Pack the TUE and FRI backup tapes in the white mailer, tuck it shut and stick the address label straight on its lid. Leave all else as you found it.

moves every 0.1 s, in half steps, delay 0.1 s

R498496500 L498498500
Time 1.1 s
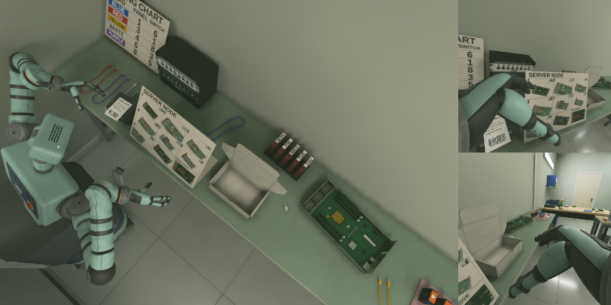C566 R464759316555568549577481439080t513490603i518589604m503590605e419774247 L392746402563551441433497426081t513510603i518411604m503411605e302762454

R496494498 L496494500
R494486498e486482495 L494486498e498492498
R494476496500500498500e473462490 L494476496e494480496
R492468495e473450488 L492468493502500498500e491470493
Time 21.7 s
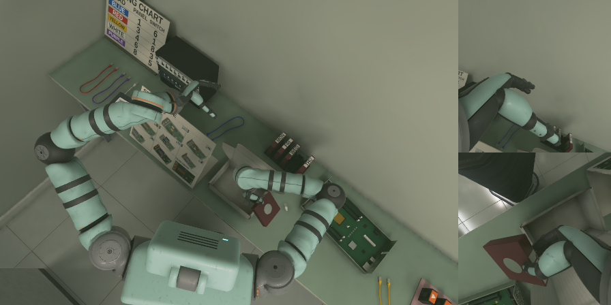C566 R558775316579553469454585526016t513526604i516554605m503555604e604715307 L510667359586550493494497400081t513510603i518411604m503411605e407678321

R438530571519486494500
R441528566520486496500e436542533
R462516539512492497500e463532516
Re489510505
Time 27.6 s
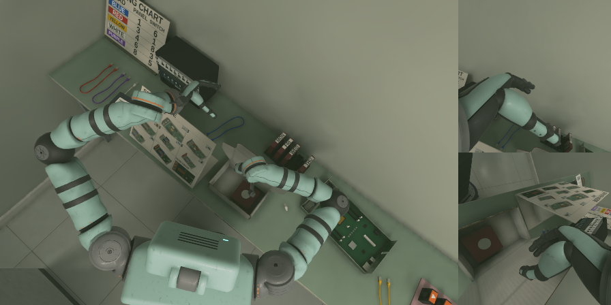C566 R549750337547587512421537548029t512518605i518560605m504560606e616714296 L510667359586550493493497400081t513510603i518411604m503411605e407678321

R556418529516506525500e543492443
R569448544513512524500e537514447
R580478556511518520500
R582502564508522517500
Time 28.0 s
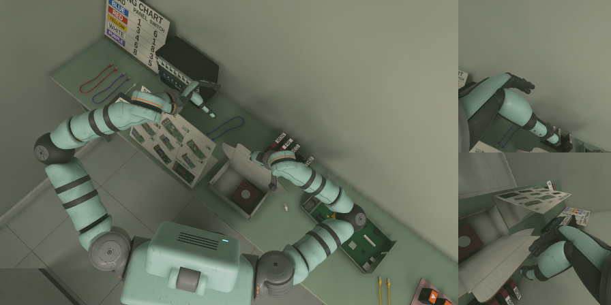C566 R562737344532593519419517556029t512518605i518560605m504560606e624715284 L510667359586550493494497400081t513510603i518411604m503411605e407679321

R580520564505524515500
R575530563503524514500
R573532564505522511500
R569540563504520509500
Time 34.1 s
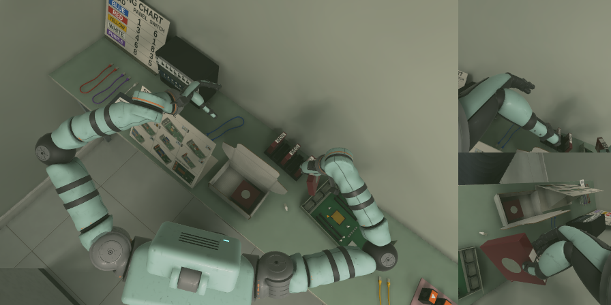C566 R599729325554584506419550532016t513526604i518555605m504555605e632699259 L510667359586550493493497400081t513510603i518411604m503411605e407678321

R433532431478516482500
R430540435478516484500
R429544438478518484500
R424548443480518482500
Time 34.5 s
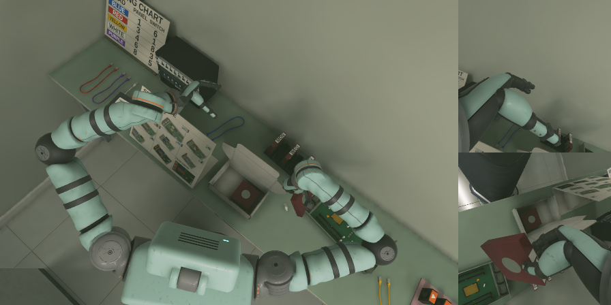C566 R585737310564575486431565532016t513526604i518555605m504555605e630698267 L510667359586550493494497400081t513510603i518411604m503411605e407678321

R422552452482516482500
R418556473486514483500
R419560495490510484500
R425562521495504487500e430542608 Le500502502
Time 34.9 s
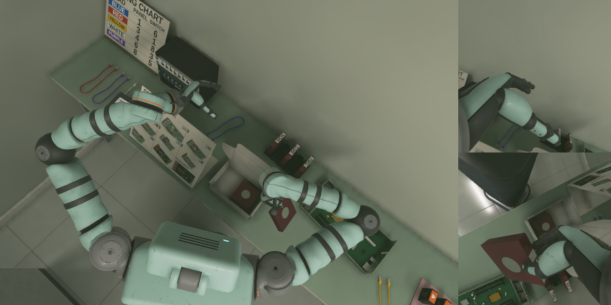C566 R569750304572563472445577531016t513526604i518555605m504555605e620701290 L510667359586550493494497400081t513510603i518411604m503411605e407678321

R431560542500500490500e426552592
R439556557504498491500e429550575
R444552564507494492500e433550560
R447550567508492492500e433554550
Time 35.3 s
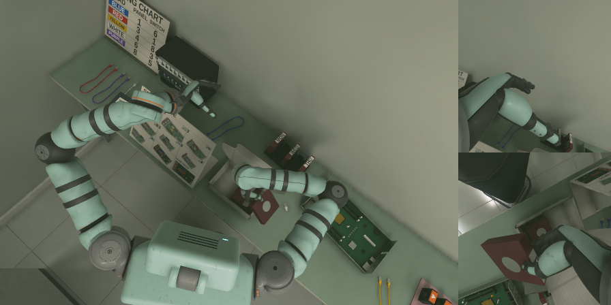C566 R555763316578557474451582531016t514526604i518555605m504555605e604711307 L510667359586550493494497400081t513510603i518411604m503411605e407678321

R448552569508492492500e430552544
R448552571508492492500e430554536
R453548566509492494500
R470528541505496497500
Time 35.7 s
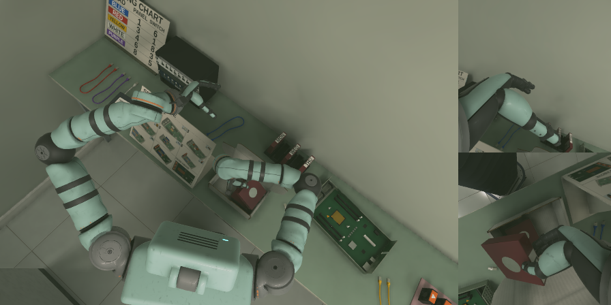C566 R544774332583552481455583533016t514526604i518555605m504555605e588722315 L510667359586550493494497400081t513510603i518411604m503411605e407678321

hold
hold
hold
hold
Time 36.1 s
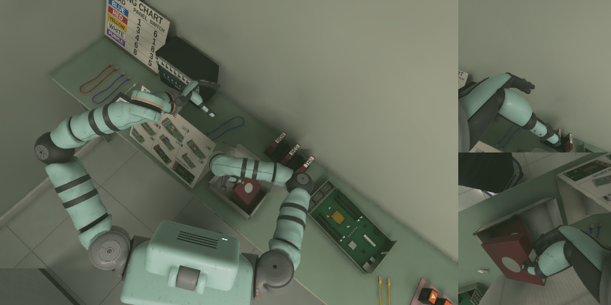C566 R543775333583552482455583533016t514526604i518555605m504555605e587724316 L510667359586550493494497400081t513510603i518411604m503411605e407678321

hold
R502498500
Rt500518493i499487495
R502496498
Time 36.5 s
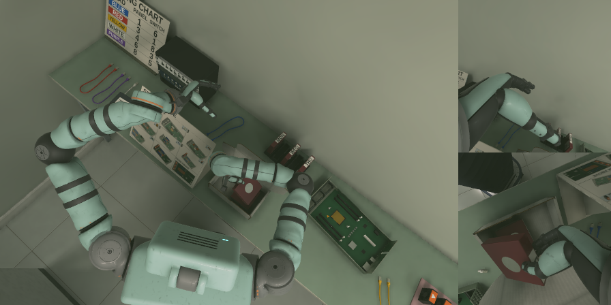C566 R543776334583553482455583533016t514526604i518554605m504555605e587724316 L510667359586550493494497400081t513510603i518411604m503411605e407678321

hold
hold
R505530503
R508562508
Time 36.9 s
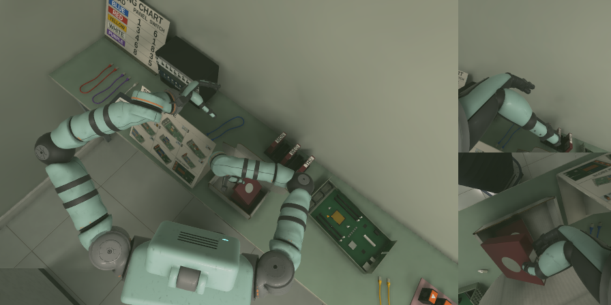C566 R543778334583553482455583533016t513526604i518554605m504555605e587726315 L510667359586550493494497400081t513510603i518411604m503411605e407678321

R508574508e498578480
R508574508
R507566505
R505552503
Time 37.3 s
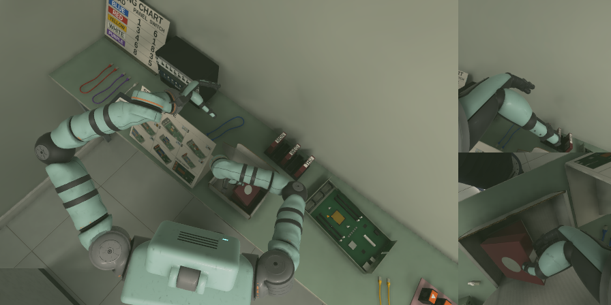C566 R545793336583552481455583533016t513526604i518554605m504555605e587738312 L510667359586550493494497400081t513510603i518411604m503411605e407678321

R502540500
R502530498t501514495i499491497m500495498
R500516498t500505499i500497499m500498499
Rt500499500i500501500m500501500
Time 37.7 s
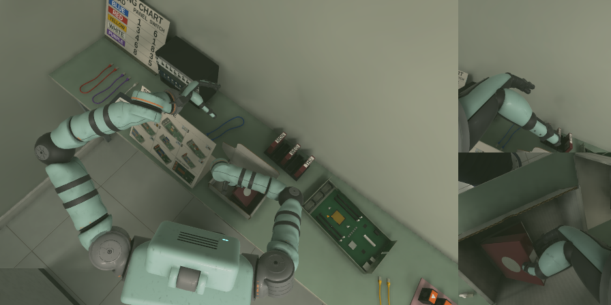C566 R545802337583552482455583533017t513525604i517555605m504555605e585747309 L510667359586550493494497400081t513510603i518411604m503411605e407678321

Rt500499500m500501500
Rt500498500i500501500m500502500
Rt500498500i500502500m500502500
Rt500496500i500503500m500504500
Rt500497500i500503500m500503500
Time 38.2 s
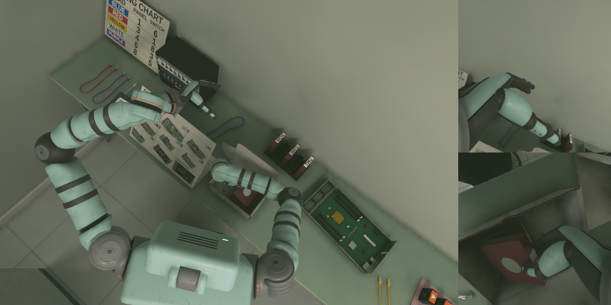C566 R545802337583552482455583533022t513523604i518558605m504558605e585747309 L510667359586550493494497400081t513510603i518411604m503411605e407678321

hold
hold
R502498498t500496500i500503500m500502500
R500504500503500503500t500492500i500509499m500507499
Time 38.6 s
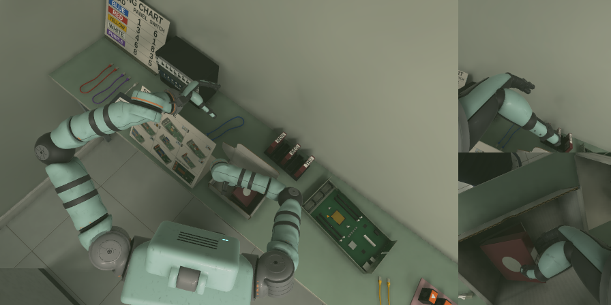C566 R545802337583552482455583533028t513520604i518561605m504561606e585747309 L510667359586550493494497400081t513510603i518411604m503411605e407678321

R496510501506500507500i500510499m500507499
R496512501506500507500i500505500m500506499
R494512501506500509500i500499501
R495512503509498512500e508528480
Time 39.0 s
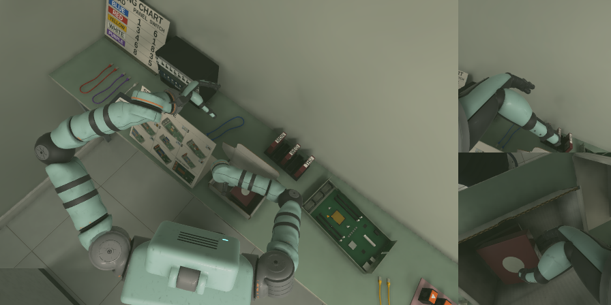C566 R544805337581557484451580536044t512513604i518570605m504570605e586750307 L510667359586550493494497400081t513510603i518411604m503411605e407678321

R494514501511500514500m500498500
R493512504511500514500i500498500
R489506506511500514500t500503500i499500500m500501500
R483498508508500510500t500505500i500501500
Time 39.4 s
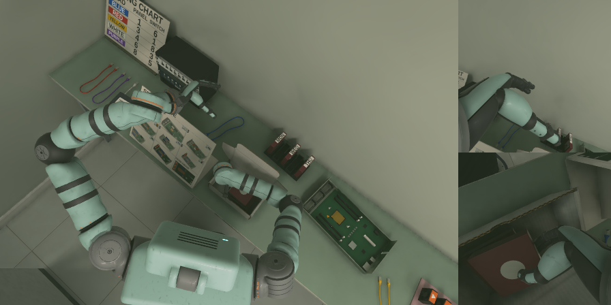C566 R543808339574566488443571541043t512513604i518567605m504570605e588755302 L510667359586550493494497400081t513510603i518411604m503411605e407678321

R481486508
R484452502t500501500i500499500m500499500
R487418495t501506499i500494499m500496500
R488404490t500501501i500495500
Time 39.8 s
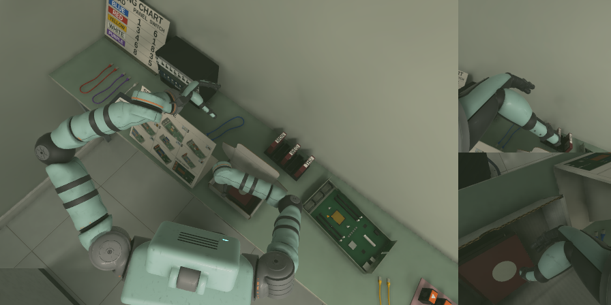C566 R539802340572569490441568543040t513517604i518568605m504571605e588750306 L510667359586550493494497400081t513510603i518411604m503411605e407678321

R490410490t500501500i500495500m500495500
R494444493500500500500i500497500m500496500
R499478496m500496500
R502494498m500496500
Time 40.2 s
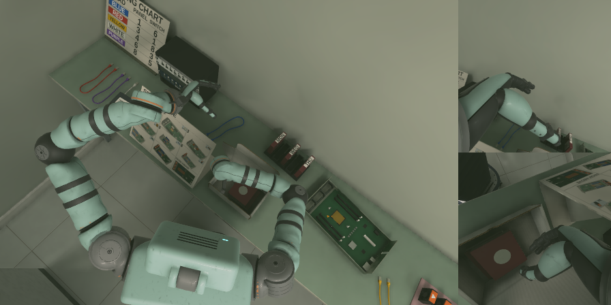C566 R537787339572569491441568543033t513518604i518562605m504565605e588741310 L510667359586550493493497400081t513510603i518411604m503411605e407678321

Rt500503500i500498500m500499500
Rt500500501i500499500m500499500 B500500499
Rt500503500i500498500m500499500 B497503493
Rt500498500i500501500m500498500 B493509481
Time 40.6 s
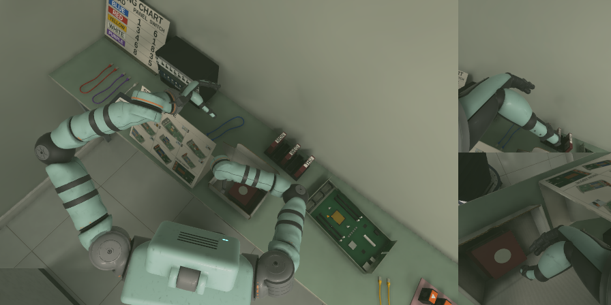C566 R537787339572569490441568543029t513519605i518560605m504563605e588741309 L510667359586550492493497400081t513510603i518411604m503411605e407678321

Ri500501500 B488516468
Rt500498500 B483522456
B479527445
B476531436
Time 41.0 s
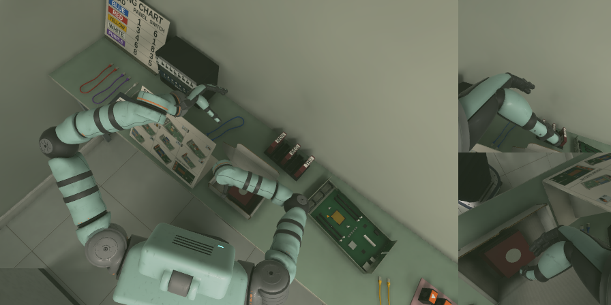C566 R539787330570569482446568550030t513518604i518561605m504561605e586741292 L515667352585551483482497402081t513510603i518411604m503411605e407678327

B474534431
B474535427
B474536426
B474535428
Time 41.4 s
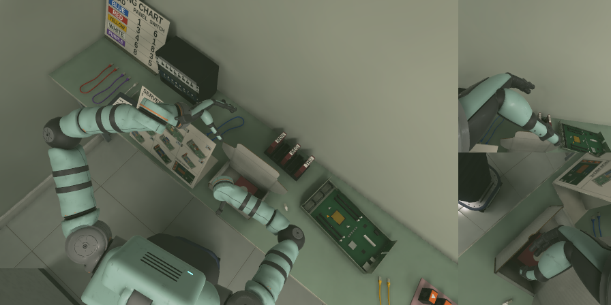C566 R539787310565569468458568560030t513518604i518561605m504561605e577741263 L519666337579550465462497408081t513510603i518411604m503411605e410679337

B475533432
B477530439
B481526448
B485520459
